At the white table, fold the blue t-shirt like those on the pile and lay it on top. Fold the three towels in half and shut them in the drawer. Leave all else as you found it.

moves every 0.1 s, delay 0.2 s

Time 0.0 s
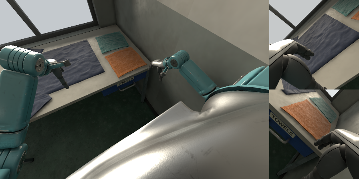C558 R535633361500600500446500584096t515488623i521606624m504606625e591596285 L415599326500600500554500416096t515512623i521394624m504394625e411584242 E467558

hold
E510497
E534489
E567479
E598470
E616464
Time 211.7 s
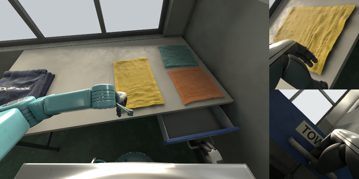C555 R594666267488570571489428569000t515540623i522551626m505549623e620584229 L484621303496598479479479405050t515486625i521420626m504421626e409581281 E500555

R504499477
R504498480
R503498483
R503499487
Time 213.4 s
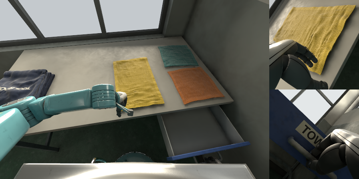C555 R597666249488570570489429569000t515540623i522551626m505549623e618585222 L484621303496598479479479405050t515486625i521420626m504421626e409581281 E500555

R502498492
R502498493
R502498493499499499500
R502498492
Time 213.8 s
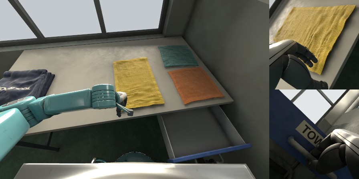C555 R598666247489571570489429570000t515540623i522551626m505549623e618585221 L484621303496598479479479405050t515486625i521420626m504421626e409581281 E500555

R502498492
R502498492
R502498493499500500500
R502498492
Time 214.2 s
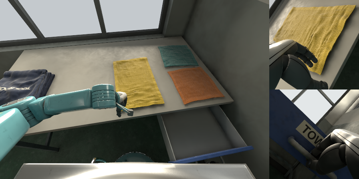C555 R598666244489572569488430571000t516540624i522551626m505548623e618585220 L484621303496598479479479405050t515486625i521420626m504421626e409581281 E500555

R502498492499500499500
R502498492
R502498492
R502498492
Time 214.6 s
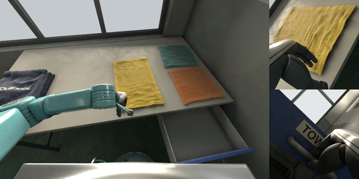C555 R598666242489572568489431571000t516540624i522551626m505549623e618585219 L484621303496598479479479405050t515486625i521420626m504421626e409581281 E500555

R502498493499500500500
R502498493
R502498492499500499500
R502498492
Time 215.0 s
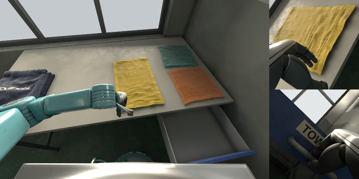C555 R599666240489573568489431572000t516540624i522551626m505549623e617586218 L484621303496598479479479405050t515486625i521420626m504421626e409581281 E500555

R502498492
R502498492499499500500
R502498492
R502498492499500499500
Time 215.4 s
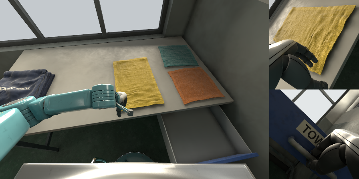C555 R599666237489573567489432572000t516540624i522551626m505549623e617586217 L484621303496598479479479405050t515486625i521420626m504421626e409581281 E500555

R502498492499500499500
R502498493
R502498493
R502498492499500499500
